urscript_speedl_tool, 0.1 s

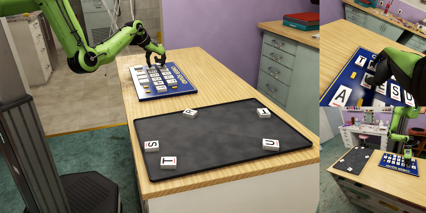R -47 419 1194, -11 97 23, 98 7 18, 28, tips 15 18 124, 17 77 125, 6 44 74, -10 40 65. Base. Camera 1344, -3 48 88, 100 7 0

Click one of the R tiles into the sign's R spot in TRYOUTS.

speedl(in_tool([0.044, 0.016, -0.118, -0.16, 0.08, -0.02]), a=5)
rq_move(186)
set_thumb([0.000, 0.000, 0.000])
set_index([0.000, 0.000, 0.000])
set_middle([0.000, 0.000, 0.000])
set_ring([0.000, 0.000, 0.000])
set_base([0.000, 0.000, 0.00])
